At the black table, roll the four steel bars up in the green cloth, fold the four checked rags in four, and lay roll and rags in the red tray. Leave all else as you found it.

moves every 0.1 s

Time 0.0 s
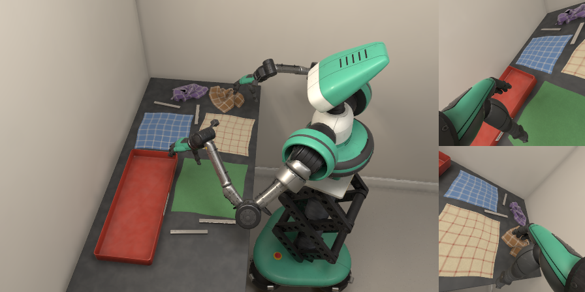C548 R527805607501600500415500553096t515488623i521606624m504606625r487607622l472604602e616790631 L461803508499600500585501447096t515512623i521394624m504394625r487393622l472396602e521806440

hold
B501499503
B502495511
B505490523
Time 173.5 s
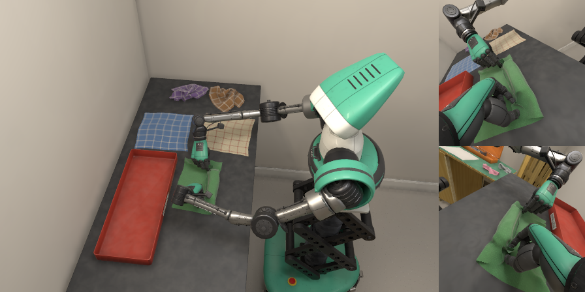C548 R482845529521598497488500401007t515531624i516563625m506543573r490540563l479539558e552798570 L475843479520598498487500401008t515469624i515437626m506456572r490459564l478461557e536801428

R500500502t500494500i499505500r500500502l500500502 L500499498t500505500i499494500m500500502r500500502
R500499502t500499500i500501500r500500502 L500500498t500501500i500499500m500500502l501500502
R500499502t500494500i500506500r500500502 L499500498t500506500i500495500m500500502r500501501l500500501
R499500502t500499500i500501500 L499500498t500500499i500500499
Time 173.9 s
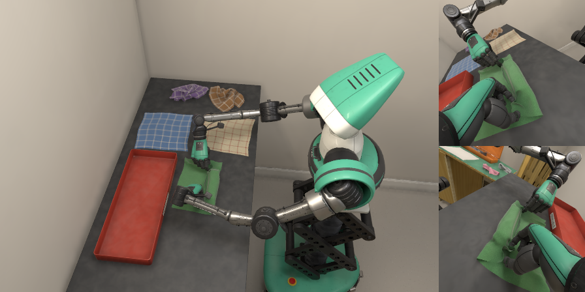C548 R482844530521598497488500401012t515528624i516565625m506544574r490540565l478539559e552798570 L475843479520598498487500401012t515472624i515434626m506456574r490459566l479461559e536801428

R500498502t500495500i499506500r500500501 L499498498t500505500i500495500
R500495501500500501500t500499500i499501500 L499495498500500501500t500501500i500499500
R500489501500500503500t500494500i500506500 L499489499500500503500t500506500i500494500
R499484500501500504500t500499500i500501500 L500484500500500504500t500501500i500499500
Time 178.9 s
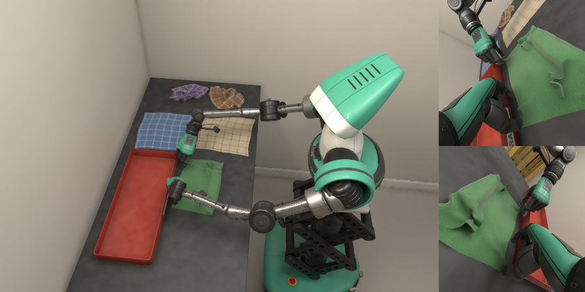C548 R456842536475597503479497402036t515512624i515582625m506544574r490540566l478539559e552797571 L448841486475597503496502400035t514488624i515418625m506456574r490460566l479461559e534798432

hold
hold
hold
hold
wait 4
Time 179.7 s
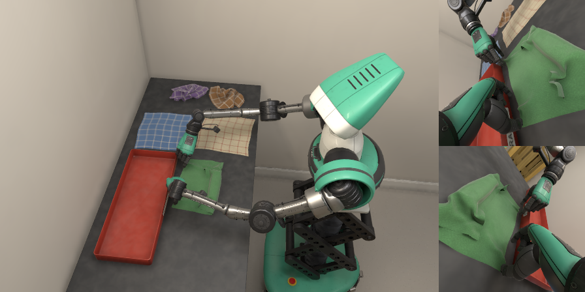C548 R456842536475597503479497402036t515512624i515582625m506544574r490540566l478539559e552797571 L448841486475597503496502400035t514488624i515418625m506456574r490460566l479461559e534798432

hold
R500501499 L501501500
R501503498 L501503500
R501506497 L502506500
R502508497 L502508500
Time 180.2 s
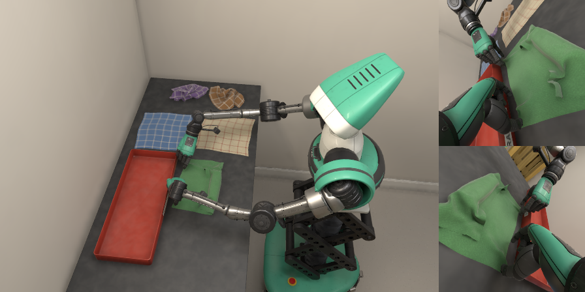C548 R457843535475597503479497402036t515512624i515582625m506544574r490540566l478539559e552797570 L449842486475597503496502400035t514488624i515418625m506456574r490460566l479461559e534799432

R501509498 L502508500
R501508499 L501507500
R501506499 L501506501
R501505499 L500505500
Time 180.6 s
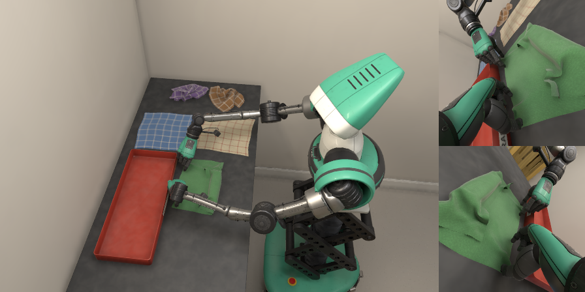C548 R457846535475597503479497402036t515512624i515582625m506544574r490540566l478539559e553799570 L449845486475597503496502400035t514488624i515418625m506456574r490460566l479461559e535800432

R500504500 L500504500
hold
L500503500t501501500
R500503500500500500500
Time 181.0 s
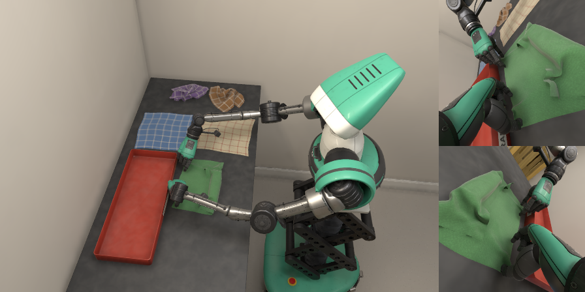C548 R457847535475597503479498402036t515512624i515582625m506544574r490540566l478539559e553799569 L449845486474597503496502400036t514488624i515418625m506456574r490460566l479461559e535800433

hold
L500503499501500500500t502501501
R499503501
Lt502501501
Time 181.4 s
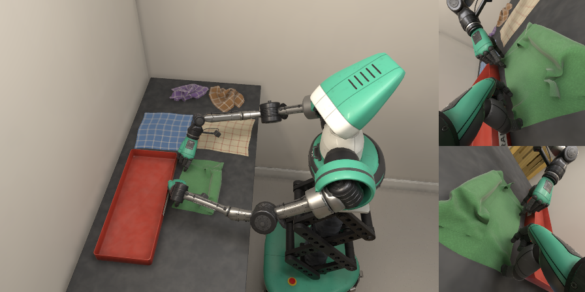C548 R457847535474597504479498402036t515512624i515582625m506544574r490540566l478539559e553799569 L449845486474597503496502400036t514488625i515418625m506456574r490460566l479461559e535800432

hold
Rt501501501 Lt502500500i500501500
Rt501505500i500495500m500500499r500500499l501500499 Lt501497500i500505500m500500499r500500499
Rt501510499i501490499m500500497r500500497l501501498 Lt501491499i501510499m500500497r500500497l500499498
Rt501519498i501483498l501500497 Lt502482497i502517497l501500497
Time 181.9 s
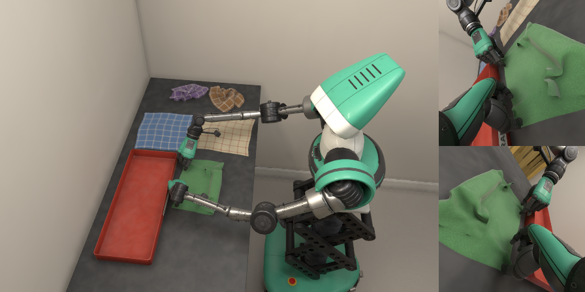C548 R457847535474597504479498402028t514516624i516574625m506544572r490540564l479539558e553799569 L449845486474597503496502400029t514485624i515426625m506456572r490460564l478461558e535800432

Rt502523496i502481496m500500497r500500497l501500497 Lt502478497i502518497m500500497r500500497l501499497
Rt501498501i499505501m500500502r500500502l500500502 L500503501t502486498i501510499m500500497r500500497l501499498
R500502499t501489502m500500502r500500502 Lt501508502i499489503m500500502r500500502l500500502
Rt500484503m500500502r500500502 L500502501500500500500t500516503i498485503m500500502r500499503l500501503
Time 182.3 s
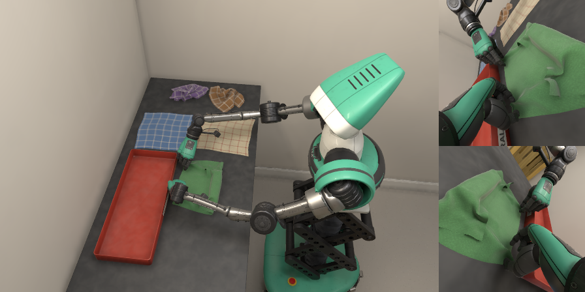C548 R457847534474597503479498402021t514523624i515574625m506544573r490540565l479539559e553799569 L449845486474597504496503400014t515473623i516433625m506456571r490460563l479461557e535800432

Rt501487501m500500502r500500502l500500501 Lt500518502i498486501m500500502r500499503
Rt502490501r500500501 Lt501514501i499492500m500500502r500500502l500500502
Rt502492500m500500501 Lt502511501i500498500l500500501
Lt503507500i500501500
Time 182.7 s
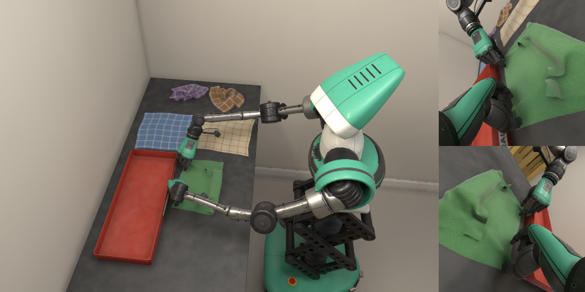C548 R457847535474597503479498402030t514515624i515576626m506544574r490540566l479539560e553799569 L449845487474596503496502400032t513486625i515422625m506456574r490460566l479461560e535800433

Rt502500500i500498500 Lt502500500
Rt501506500i500495499m500500499 Lt502494500i501504500
Rt502514499i501488498m500500497r500501498l500500498 Lt502483498i501513498m500500498r500500498l500500498
Rt503522496i502482496m500500497r500500497 Lt503472494i502523494m500500497r500500497l501500497
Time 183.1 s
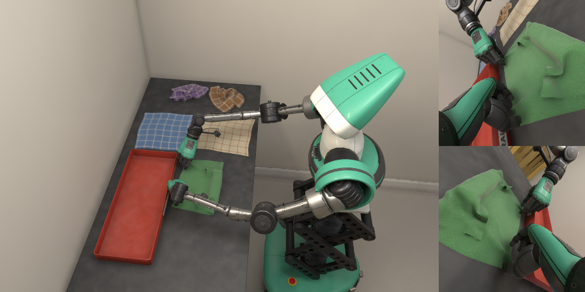C548 R457847535474597504479498402019t514521624i516567624m506544572r490541565l479539558e553799569 L449845486474596503496502400018t514478624i516433624m506456573r490460565l478461558e535800432

Rt503519496m500500497r500500497l501500497 Lt504468491i503526492m500500497r500500497
Rt501496501i499508502m500500502r500500502l500500502 Lt501507502i499491503m500500502r500500502l500500502
Rt500487503m500500502r500500502l500500502 Lt499520505i498482505m500500502r500500502l500500502
Rt499484504m500500502r500500502 Lt499523505i498480504m500500502r500500502
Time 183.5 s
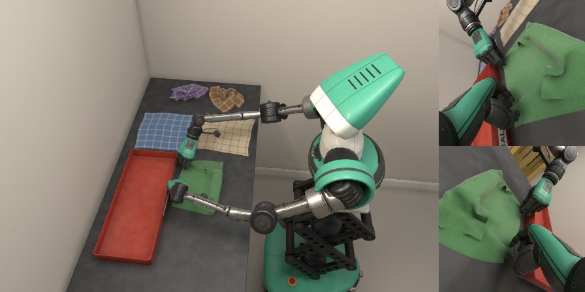C548 R457847535474597503479498402016t515526623i516570625m506544573r490540565l479539559e553799569 L449845486474596503496502400014t514473624i515431625m507456573r490460565l479461559e535800433

Rt500488502i499505500m500500501r500500501 Lt500516502i499487501m500500501l500500501
Rt501490501i500501500m500500501 Lt501512501i500497500
R499501500 L499501500i500503500
hold
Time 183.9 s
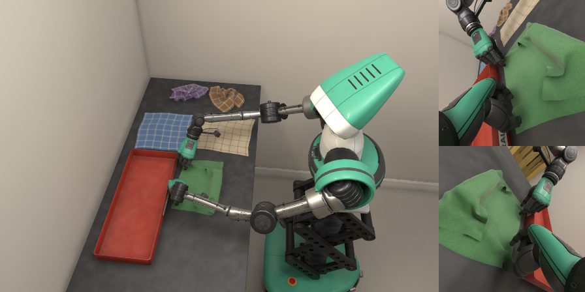C548 R457846534474597503479498402025t514518625i515572625m506543574r490540566l479539559e553799569 L449845487474596503496502400028t514484625i515426625m507457574r490460566l478461560e535800433

Rt502496501 Lt502503501i500503500
Lt502500501
Rt502499500 Lt502499501
Rt502500500 Lt502498500
Rt502501500 Lt502497500
Rt502500500 Lt502497499
Rt501506500i500496500 Lt501492499i500505500
Rt501507500 Lt501492499
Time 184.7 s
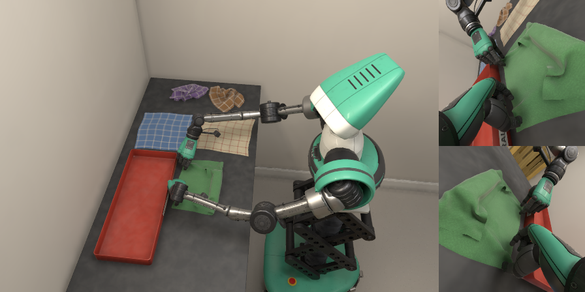C548 R457846534474597503479498402024t515518625i516571625m506543574r490540566l479539559e553799569 L449845486474596503496502400024t515482625i515429625m507457574r490460566l478461560e535800433

Ri499496500 Li500505500
Rt501507499i500496500 Lt500495500i500505500
Rt501507499i500495500 Lt500495500i500505500
Ri500495500 Lt500495500i500506500
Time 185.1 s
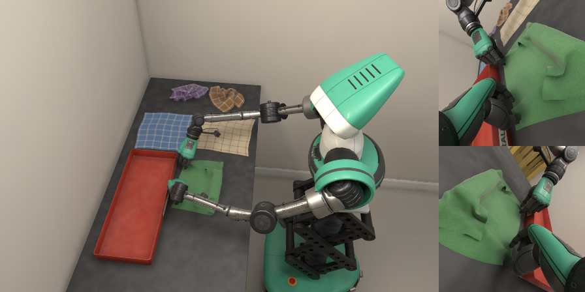C548 R457846535474597503479498402016t514524625i515566625m506543574r490540566l479539559e553799569 L449845486474597503496502400016t514477625i515435626m507457574r490460566l478461560e535800433

Rt500505500i500495500 Lt501494500i501506500
Ri500495500 Lt501494500i501506500
Rt501504500i501495500 Lt501493500i500506500
Rt501505500i501495500 Lt501493500i500506500
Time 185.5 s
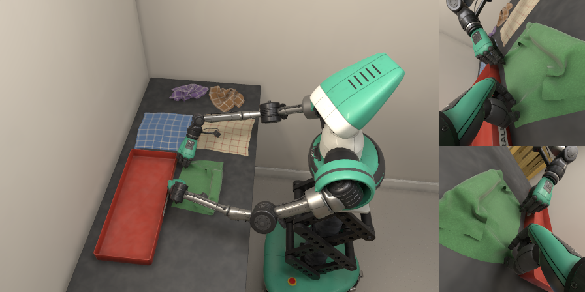C548 R457846535474597503479498402008t514529625i516559626m506543574r490540566l479539559e553799569 L449845486474596503496502400006t514471625i516443626m507456574r490460566l478461560e535800433

Rt501506500i501495500 Lt501493499i501506499
Rt501506500i500495500 Lt501493499i501507498
Rt501506500i500495500 Lt501494500i501506499
Rt501507500i501494499 Lt501495500
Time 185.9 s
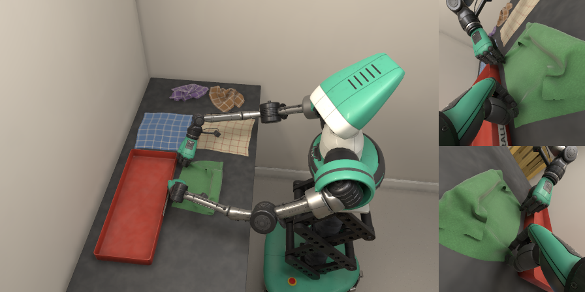C548 R457846534474597503479498402000t514534625i516553626m506544574r490540566l479539559e553799569 L449845486474597503496502400000t514465625i517450625m507456574r490460566l478461560e535800433

Rt501507499i501494498 Lt501494500
Rt501508499 Lt501492499
Rt501508500 Lt501491499
Rt501507499i500499500 Lt501491499
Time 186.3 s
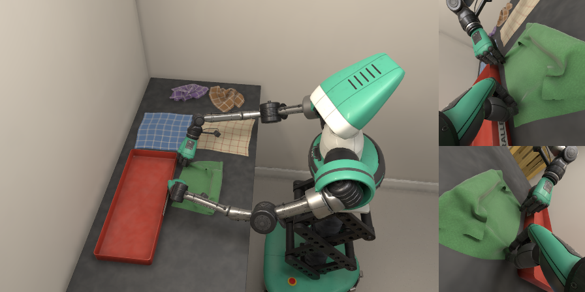C548 R457846534474597503479498402000t514537626i517552626m506544574r490540566l479539559e553799569 L449845486474597503496502400000t514462626i517448626m507456574r490460566l478461560e535800433

Rt502509497i501493498r500500499 Lt501492498
Rt502515494i502486495m500500497r500500497l500500497 Lt502487495i502511496m500500498r500500498l501499498
Rt503518493i503483493l501500497 Lt503482493i503517494m500500497r500500497
Rm500500497r500500497 Lt503481493m500500497r500500497l501500497
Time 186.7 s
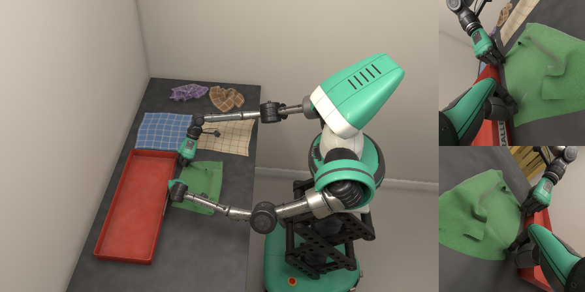C548 R457846534474597503479498402000t514538625i517551626m506544572r490540563l479539557e553799569 L449845486474596503496502400000t514461625i518448626m507456572r490460564l479460558e535800433

Rm500500497r500500497l501501498 Lm500500497r500500497l500500497
R500501500m500500497l501500498 Lm500500497r500500497
Rm500500497r500500497l500500498 Lm500500497r500500497l500500498
Rm500500497l500500498 Lm500500497r500500497l501499498
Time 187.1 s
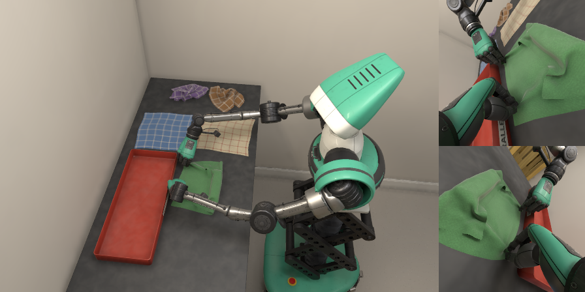C548 R457846534474597503479498402000t515538625i519551626m506544568r490540560l479540554e553799569 L449845487474596503496502400000t512459625i520450626m507456568r490460560l479460555e535800433

Rm500500497r500501497l500500498 Lm500500497l501499498
Rm500500497l500501498 Lm500500497r500499498l500499498
Lm500500497r500499498l500500498
Rm500501498r499501499l500501499 Lm500499498l500499498
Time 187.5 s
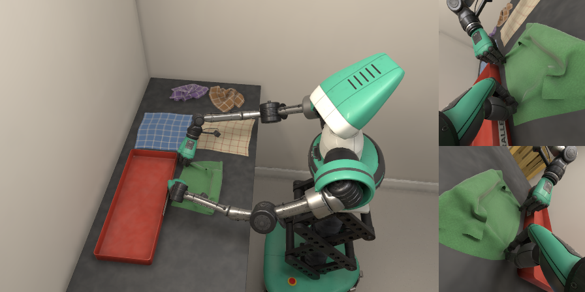C548 R457846534474597503479498402000t515538625i519551626m506544564r491541557l479541552e553799569 L449845487474596503496502400000t511458624i520450626m507456564r490459558l479459552e535800433

R500500500t503528488i503475487m500501499 L500500499t506474489i502524488r499499499l500499499
R501498500t505537481i505466480r499502499l500501500 L501498499t508465482i504533480r499498499
R501494500i506465479 L501494498t508465481i505534479
R501491500t505534484i506469483l500501499 L501491498t509472487i505527486m500499499
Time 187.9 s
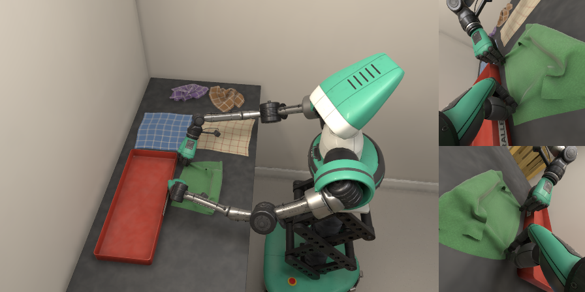C548 R457846534475597503479498402000t513539625i517551625m506545563r490543557l478542552e553799570 L449844486474597503496502400000t509457624i518451625m507455563r490458556l478458551e535800432

R501492500t504526489i504477489m500501499r500501499 L500491498t509476489i504523488m500500501
R500495500t503520493i503483493 Lt508486495i502513494m500501505r500502503l500500502
R500498500 L500498500t507501500i500498500m500502510r500502505l501502504
Lt506508500i498490500r500501508l501502507
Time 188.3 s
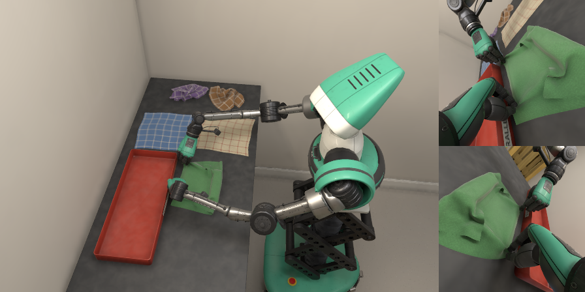C548 R457843534475597503479498402000t513538625i517551626m506546562r490543556l478542551e553798570 L449842486474597503496502400000t509458624i518450625m507457568r490459559l478459553e535800431

Lt507509500i497488500m500500506r500501506
L501499500t506508500i498490500r500500504l500501504
Lt501503500i499497500
Lt500502500i500499500
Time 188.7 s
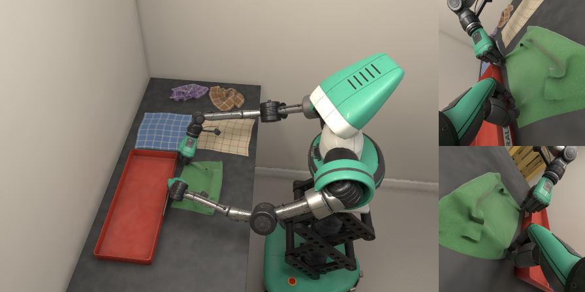C548 R457843534475597503479498402000t513538625i517551626m506546562r490543556l478542551e553798570 L449842486474597503496502400005t516468624i515439625m507456574r490460566l479461560e535800431

Lt499501500i500499500
Lt499502500
Lt499504500i499496500
Lt500502500i500498500
Lt500504500i500495500
